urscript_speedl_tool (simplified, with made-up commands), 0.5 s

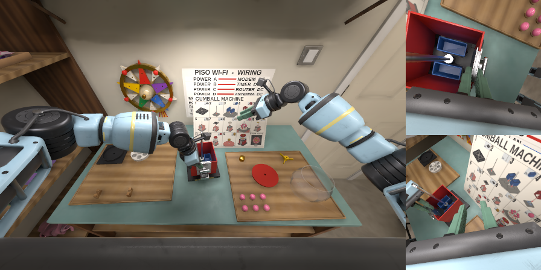R 172 355 490, -63 70 35, 49 0 87, 29. L -13 514 342, 34 94 6, 17 0 -99, 10. Base. Head 0 44. Camera 626, 0 70 72, 100 0 0

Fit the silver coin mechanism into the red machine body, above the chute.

right: speedl(in_tool([0.000, 0.000, 0.000, 0.00, 0.00, 0.00]), a=5)
right: rq_move(187)
left: speedl(in_tool([-0.003, 0.000, 0.008, 0.00, 0.00, 0.00]), a=5)
left: rq_move(255)
set_base([0.000, 0.000, 0.000])
set_head([0.00, 0.00])
